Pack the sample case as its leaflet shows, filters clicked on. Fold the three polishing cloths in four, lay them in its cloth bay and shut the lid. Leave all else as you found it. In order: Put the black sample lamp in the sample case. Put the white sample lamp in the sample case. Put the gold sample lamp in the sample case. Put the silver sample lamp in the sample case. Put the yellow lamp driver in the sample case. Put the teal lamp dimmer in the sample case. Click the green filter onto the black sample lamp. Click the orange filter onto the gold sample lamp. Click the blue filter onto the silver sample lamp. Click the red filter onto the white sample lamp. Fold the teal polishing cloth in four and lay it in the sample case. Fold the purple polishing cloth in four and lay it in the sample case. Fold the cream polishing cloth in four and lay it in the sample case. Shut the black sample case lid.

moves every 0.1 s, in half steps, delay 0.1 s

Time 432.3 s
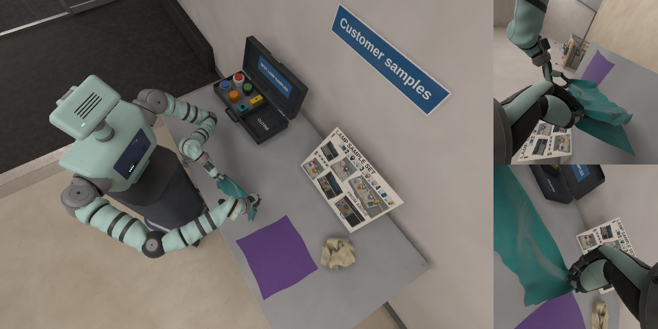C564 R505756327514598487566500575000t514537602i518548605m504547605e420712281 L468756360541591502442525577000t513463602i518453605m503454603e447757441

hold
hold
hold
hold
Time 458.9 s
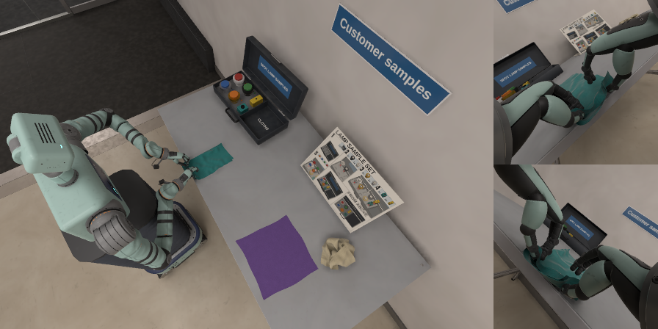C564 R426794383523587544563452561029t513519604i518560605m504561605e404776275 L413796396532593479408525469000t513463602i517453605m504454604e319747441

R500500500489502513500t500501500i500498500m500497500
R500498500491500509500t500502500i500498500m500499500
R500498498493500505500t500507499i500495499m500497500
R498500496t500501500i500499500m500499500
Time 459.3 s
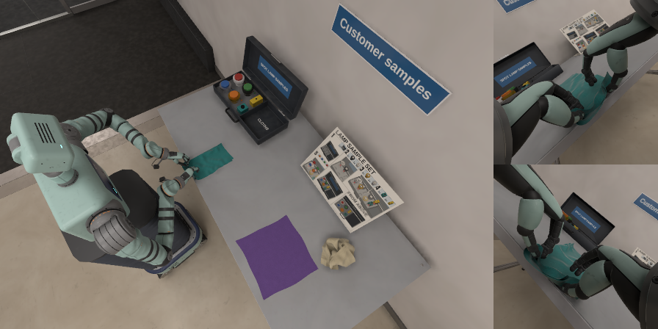C564 R426795383517591538566461564024t513522604i518557605m504559605e404776278 L413796396532593479408525469000t513463602i517453605m504454604e319747441

R496500496t500503500i500497500m500498500
R494500495t499499501i500499501m500498501
R495500493t500502500i500496500m500495500
Rt500503500i500496500m500495500
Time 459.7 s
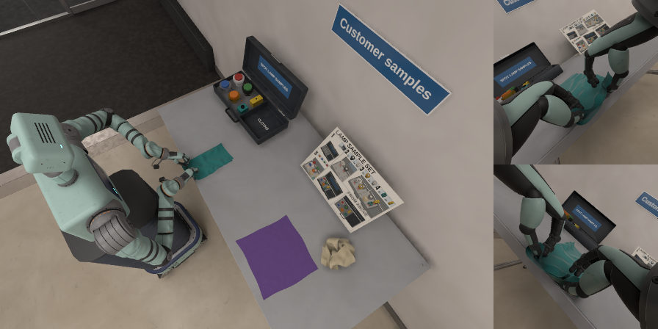C564 R425795382517591538566461564019t513523604i518554606m504556606e403776277 L413796396532593479408525469000t513463602i517453605m504454604e319747441

R496498496t500504500i500494500m500494500
R496498496m500495500
R496498496t500503500i500495500m500495500
Rt500504500i500494500m500494500
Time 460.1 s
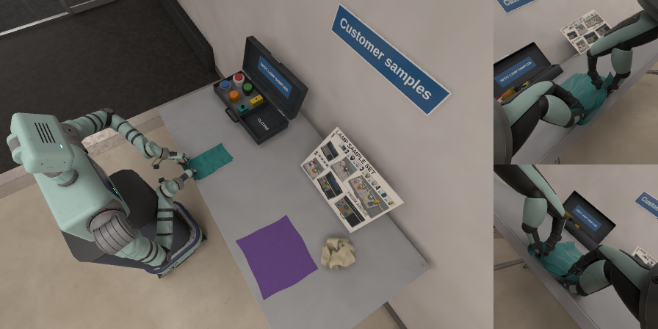C564 R425795382517591538566461564009t513527604i518548606m504549605e403776276 L413796396532593479408525469000t513463602i517453605m504454604e319747441

R498498498t500504500i500494500m500495500
R498498498t500504500i500494499m500494500
Rt500504500i500493498m500494499
R498498498t500505500m500494499
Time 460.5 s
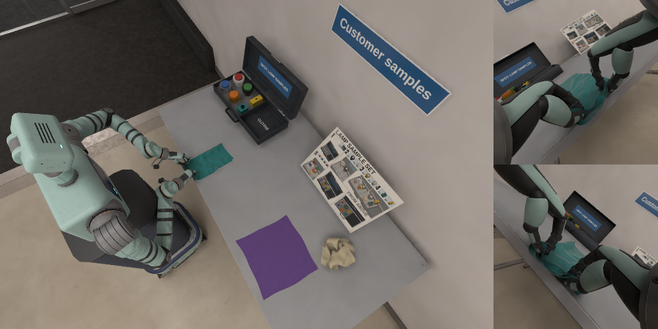C564 R424796382517591538566461564001t513529605i518543606m504543606e403776276 L413796396532593479408525469000t513463602i517453605m504454604e319747441

Rt500503499i500498499m500497499
Rt500510497i499494498m500496498
Rt501517494i498489496m500494497
Rt502520492i498487494m501493496
hold
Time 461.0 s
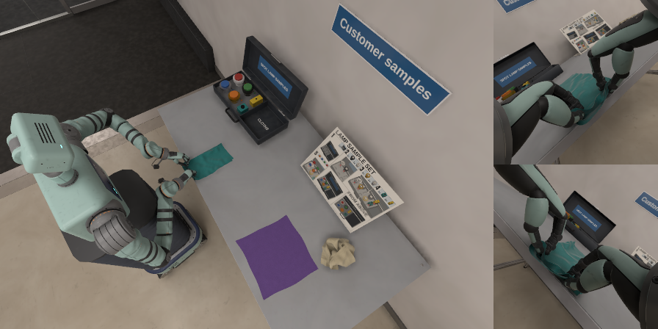C564 R424796381517591538566461564001t513529605i517542605m503542606e403776276 L413796396532593479408525469000t513463602i517453605m504454604e319747441

hold
hold
Ri498488495
hold
Rt501520493
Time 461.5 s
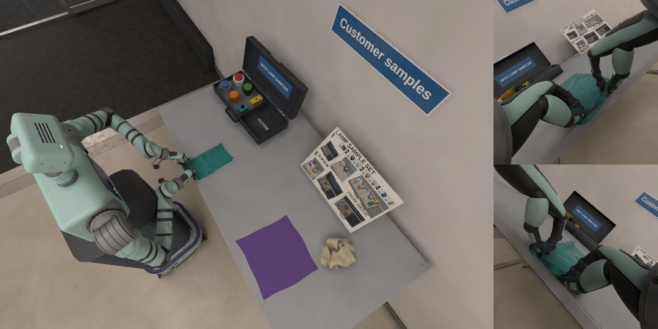C564 R424796381517591538566461564000t513529605i518542605m505542606e403776276 L413796396532593479408525469000t513463602i517453605m504454604e319747441

hold
hold
R500494498 L502492498502500496500
R502488496502500498500 L504488500507500495500
R504480496502502496500 L506482503511500491500
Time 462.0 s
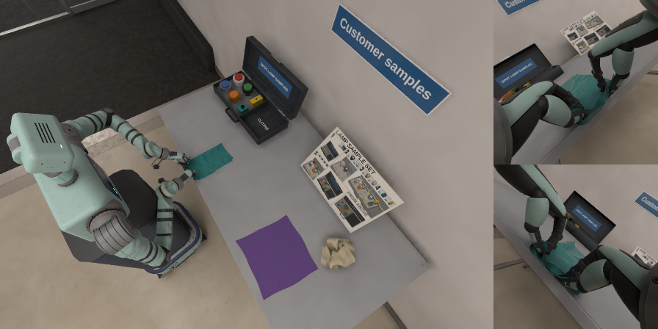C564 R425795381517591538566461564000t513529605i518542605m505542606e403776276 L414795397534592481409527470000t513463602i517453605m504454604e319748441

R504474498 L508476503515500490500
R506468501502500498500 L510472505519500488500e504502498
R510464501502500496500 L512468505520498486500e506500499
R514460501 L515464508513498489500e510496503
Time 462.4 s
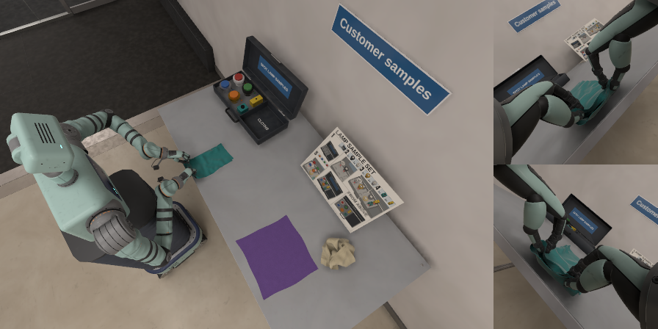C564 R426789382519590539566458563000t513529605i518542605m505542606e403776277 L416789398542591493412539474000t513463602i517453605m504454604e319748440

R516456504 L517460510509500495500
R517452506e516500524 L521456510
R521446508500502502500e519498532 L523452512500500502500
R523444510 L523448512
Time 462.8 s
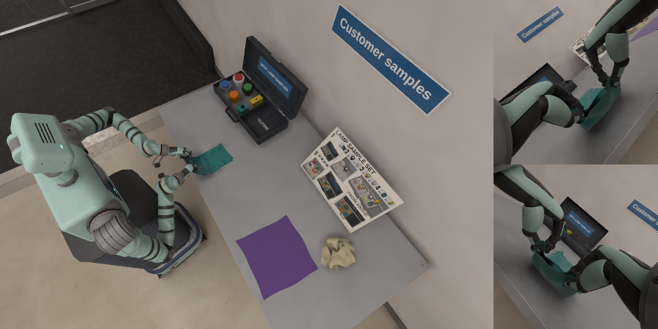C564 R431779383519590539566459562000t513529605i518542606m505542606e406776282 L421780401543590496412541475000t513463602i518453605m504454604e323744443

R525440513498500502500 L525446515500500502500
R527438513498500502500e527494547 L525442513500500502500
R527438513500500502500e548486545 L525442513498500504500
R525438513500500502500e543484547 L525442513
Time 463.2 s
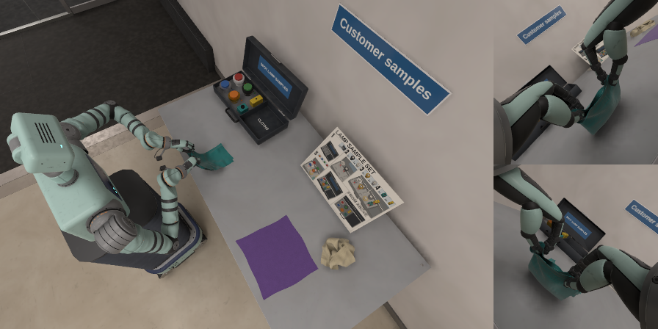C564 R436766387518591538567461563000t513529605i519542606m505542606e413775292 L427768404541591495411539475000t513463602i518453605m504454604e330736447

R525438511498500502500e542480545 L523442512
R523438510e548476541 L521442510500498500500
R521440510500498500500e540478538 L519442510500496500500
R521442510500496500500e534478538 L517442510500496500500
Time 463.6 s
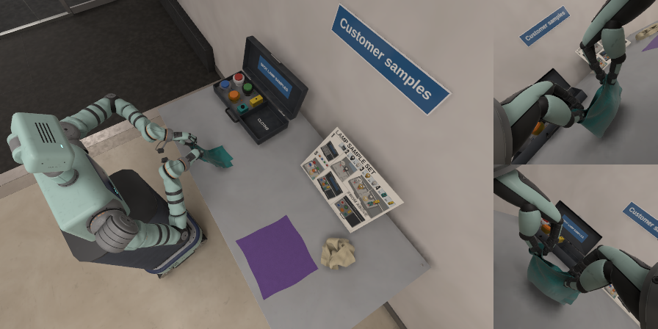C564 R442753390516591537567462564000t513529605i519542606m505542606e422770302 L432756407541591495412538474000t513463602i518453605m504454604e335728449

R521442510500496500500e547470533 L517440510500496500500
R519440508e545468533 L517442510
R519440508500498498500 L517440510500498500500
R519440508500496498500 L515440508502496500500
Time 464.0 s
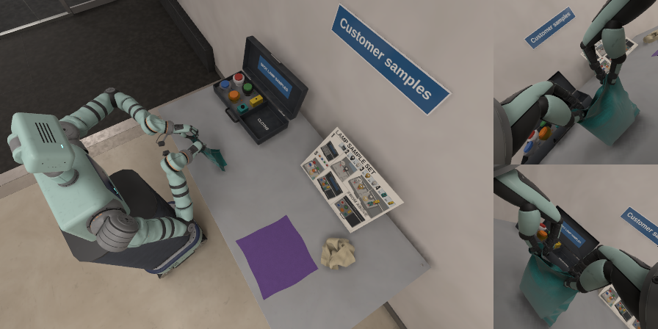C564 R446741392516591537565462566000t513529605i519542606m505542606e429764310 L436744409541591496412538472000t513463602i518453605m504454604e339720451

R517440508502496500500e531468533 L513440507502496500500
R515438508502496498500e535464530 L513440507502496498500
R514438505502496496500e538460524 L512440505502496496500
R514440503502496496500e536460522 L510438505502496496500
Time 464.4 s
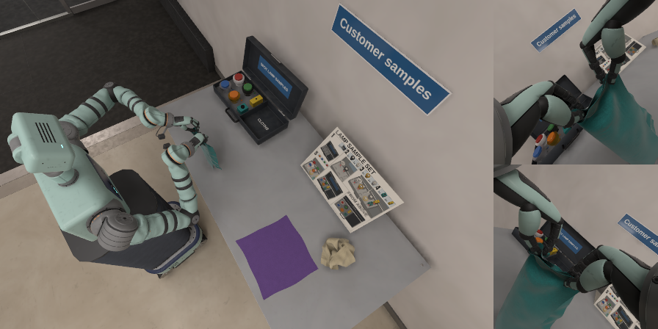C564 R450728394515591539563461567000t513529605i519542606m505542606e436756317 L439731411542591498413539469000t513463602i518453605m504454604e343712451

R514440503502496496500 L510440505502496496500
R512444503502496496500 L508446503502496496500
R508452503502498496500 L506452503502496496500
R504466500 L502466502e506476499
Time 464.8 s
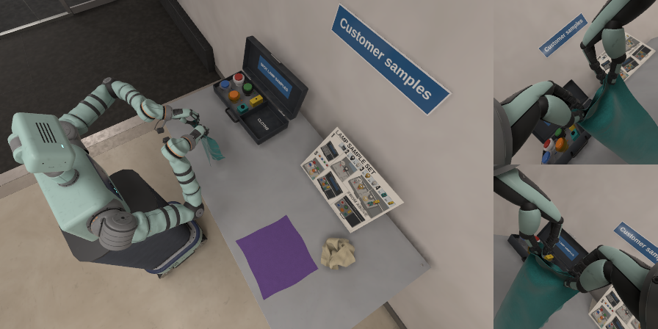C564 R453717396516590541560458568000t513529605i519542606m505542606e441749323 L441720412544590501415542468000t513463602i518453605m504454604e346706451

R502476500502498498500 L500478500
L500488500
R500494496
hold
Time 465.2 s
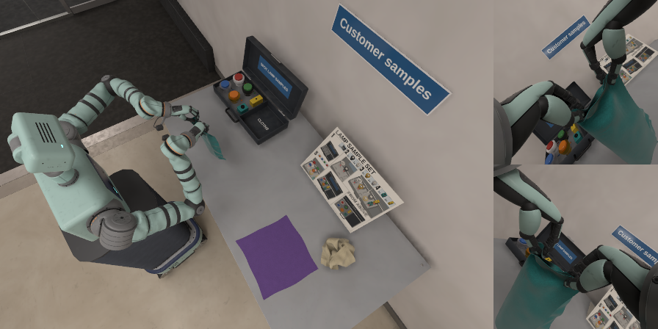C564 R453714396517589541559457569000t513529605i519542606m505542606e441747324 L442717413544590501415542467000t513463602i518453605m504454604e346703451

hold
R498498498
hold
hold
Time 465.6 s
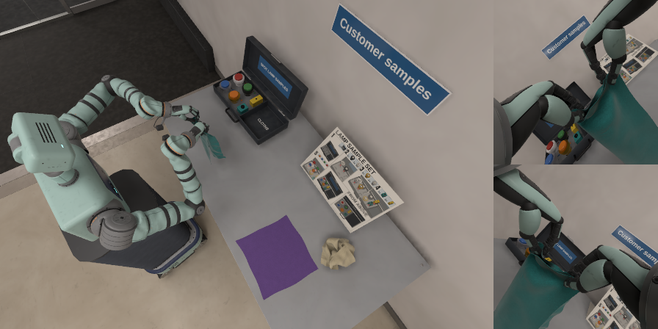C564 R453714396517589542559457569000t513529605i519542606m505542606e442747324 L442717413545590501415542467000t513463602i518453605m504454604e346703451

L498498498500498500500
hold
hold
hold
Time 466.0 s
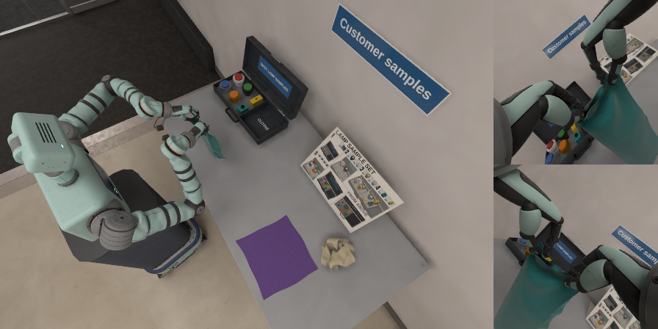C564 R453714396517589542559457569000t513529605i519542606m505542606e442747324 L442717412545590501416542467000t513463602i518453605m504454604e346703451

hold
hold
hold
hold
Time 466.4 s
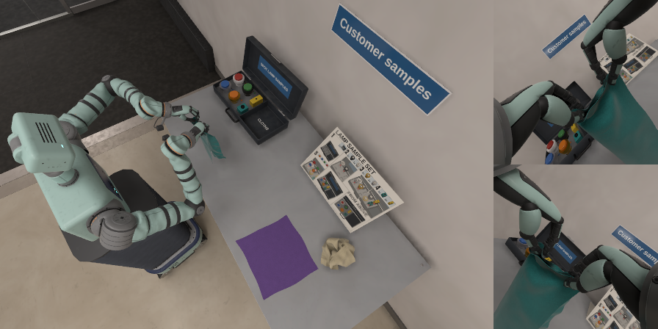C564 R453714396517589541559457569000t513529605i519542606m505542606e442747324 L442717412545590501416542467000t513463602i518453605m504454604e346703451

hold
hold
hold
hold
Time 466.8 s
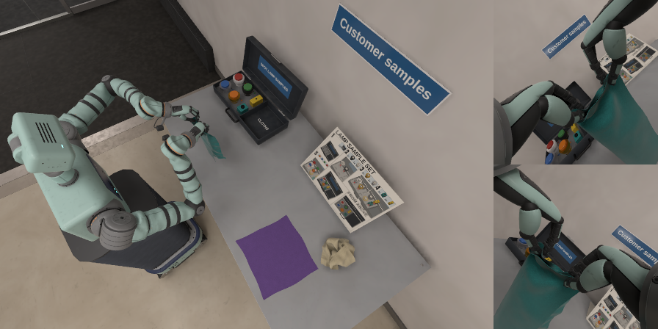C564 R453714396517589541559457569000t513529605i519542606m505542606e442747324 L442717412545590501416542467000t513463602i518453605m504454604e346703451

hold
hold
hold
hold
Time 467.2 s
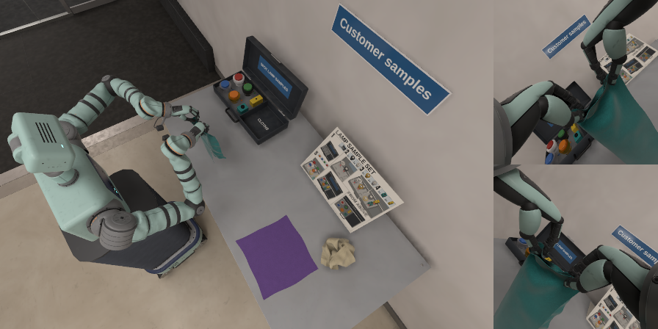C564 R453714396517589541559457569000t513529605i519542606m505542606e442747324 L442717412545590501416542467000t513463602i518453605m504454604e346703451

hold
hold
hold
hold
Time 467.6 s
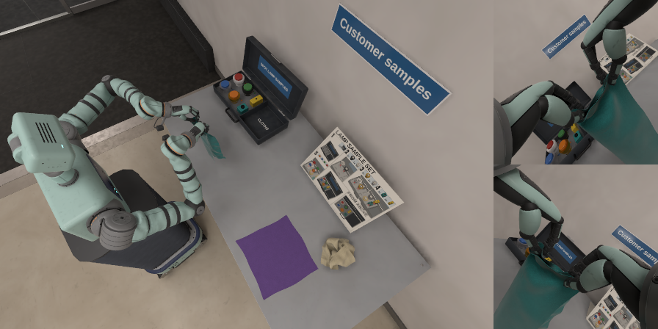C564 R453714396517589541559457569000t513529605i519542606m505542606e442747324 L442717412545590501416542467000t513463602i518453605m504454604e346703451

hold
B506502498
B518505494
B531507489
B542510486
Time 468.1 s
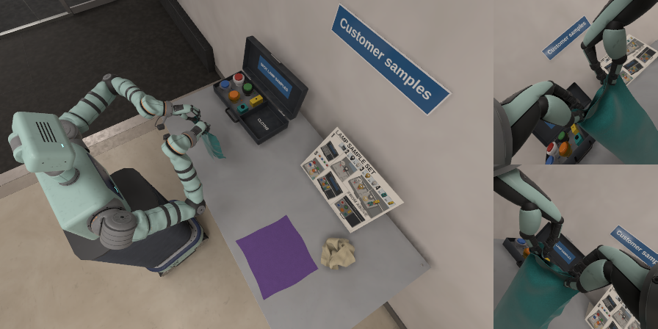C564 R457713399518589542560456567000t513529605i519542606m505542606e446747328 L446716415545589501415543468000t513463602i518453605m504454604e353703457

B550512484
B554513482
B553512482
B548511483
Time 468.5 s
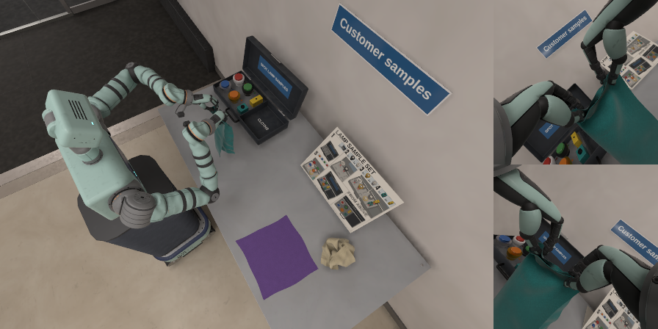C564 R477715414519590540564458564000t513529605i519542606m505542606e460747341 L467718431544590498413542472000t513463602i518453605m504454604e374703475

B540510486
B529507490
L491494493 B516504495
hold
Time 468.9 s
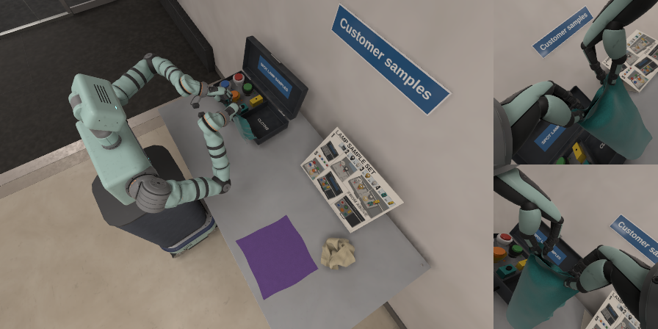C564 R488715420521590539566458562000t513529605i519542606m505542606e468748349 L478717438544590496413542475000t513463602i518453605m504454604e386703485

hold
hold
hold
hold
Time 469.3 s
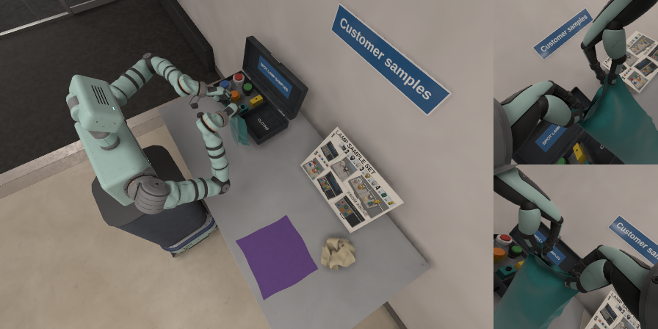C564 R486714419521589540565457562000t513529605i519542606m505542606e468747349 L476716436545589497413543476000t513463602i518453605m504454604e386703485

hold
hold
hold
hold
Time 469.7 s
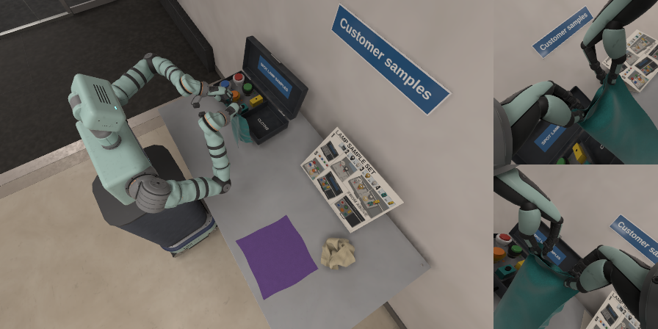C564 R487714420521589540566457562000t513529605i519542606m505542606e468747349 L478717437544590497413542475000t513463602i518453605m504454604e386703485

hold
hold
R500498500
R502498502 L500498502
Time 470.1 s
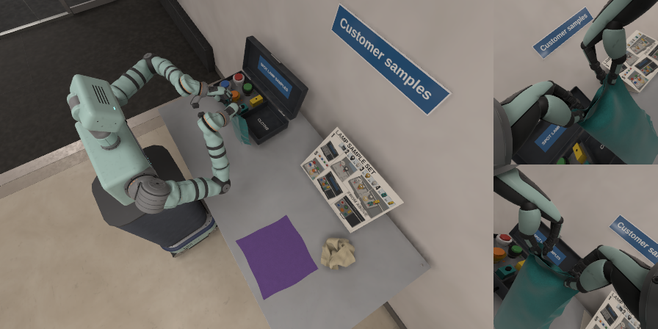C564 R487714420521589540566457562000t513529605i519542606m505542606e468747349 L477717437544590497413542475000t513463602i518453605m504454604e386703485

R503496506 L501496506
R505496513500498500500 L505494513500498500500
R510496523 L510494521
R517498530500496500500 L515492526500496500500
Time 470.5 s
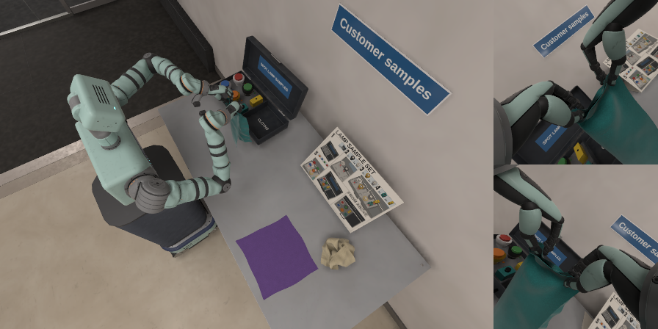C564 R489714423520590540565457563000t513529605i519542605m505542606e469746350 L479717440544590497413542475000t513463602i518453605m504454604e386703485

R519498532 L517492528
R521496530502496500500 L519494528502496500500
R521498530 L519494528502496498500
R523498529500496498500 L521494526500496498500
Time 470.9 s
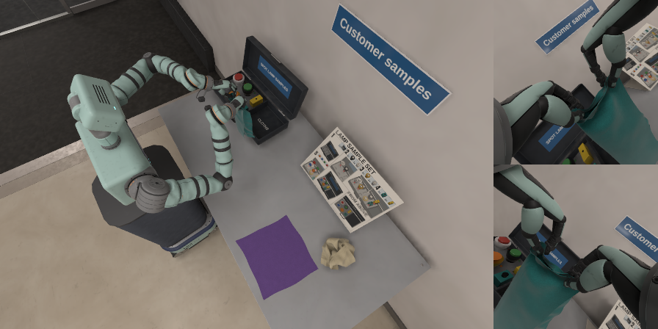C564 R494714431519590540564458565000t513529605i519542605m505542606e471743351 L483716447544590499414542472000t513463602i518453605m504454604e386703485

R523498529500496498500 L522496524500496500500
R523498527502496500500 L524496525502496500500
R524498525502496500500 L524496523502496498500
R528500525 L526496523500496498500
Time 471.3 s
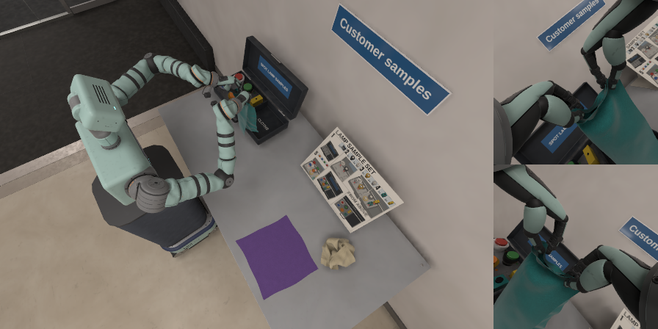C564 R499715437518590541561457567000t513529605i518542605m505542606e473739353 L489716453544590500415542470000t513463602i518453605m504454604e388703484

R530500525500498500500 L528498523
R532502523 L530500523500498500500
R534506522 L534504524
R528508517 L530508519
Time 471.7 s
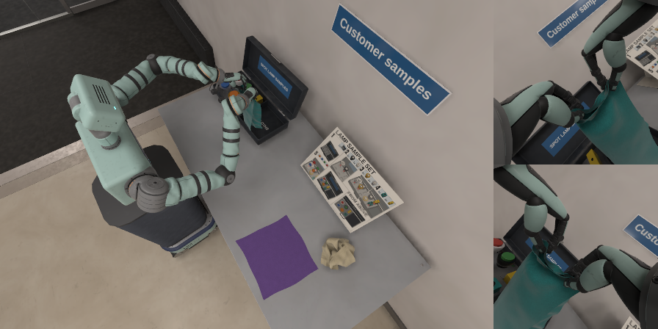C564 R507716443517590541561458567000t513529605i518542605m505542606e474735354 L496716458544590501415542469000t513463602i517453605m504454604e391703482

R517512510 L517514510
R506518503 L506518503
R498526498 L500526500
R496532498 L496532498
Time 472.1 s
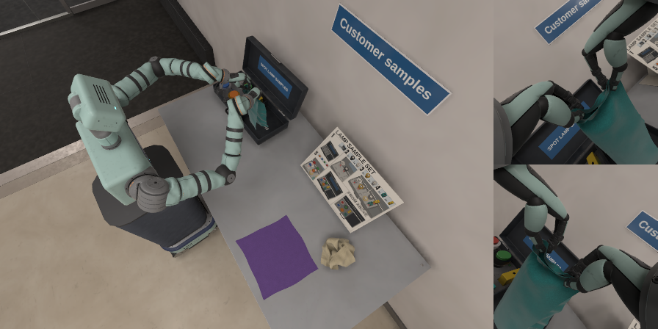C564 R509721445517590541561458567000t513529605i518542605m505542606e474736353 L499721460544590501415542469000t513463602i517453605m504454604e392706481

R498532498 L498534498
R498530498 L498532498
R498522498 L498522498e500508498
R498512498 L498512498
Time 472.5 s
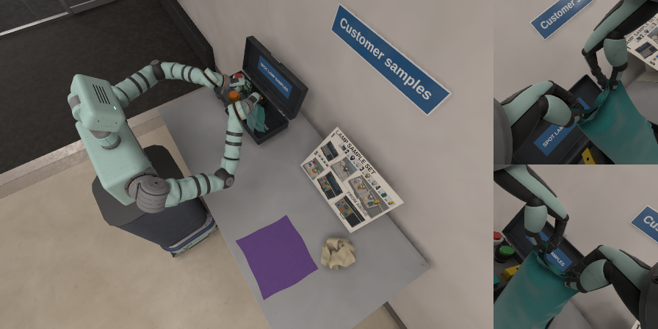C564 R509728445517590541561458567000t513529605i518542605m505542606e472740351 L499729460544590501415542469000t513463602i517453605m504454604e391710481

hold
hold
hold
R498498500
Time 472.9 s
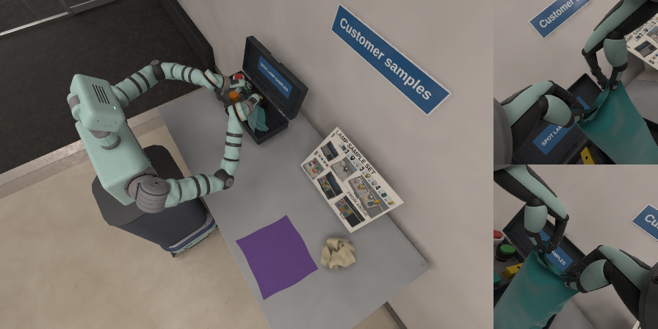C564 R509729445517590541561458567000t513529605i518542605m505542606e472741351 L499729460545590501415543469000t513463602i517453605m504454604e391710481

hold
R498496498
hold
hold
